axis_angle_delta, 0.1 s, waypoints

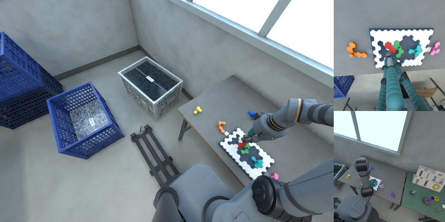R 434 116 884, 0 -1 -100, 65 -76 1, 12. Base. Camera -20 223 1504, 30 40 -86, 80 -60 0

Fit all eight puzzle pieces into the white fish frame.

position: -0.7 3.0 -1.2; rotation: 0.09 0.01 -1.00 5.9; gripper: 0.0
base: 0.0 0.0 0.0
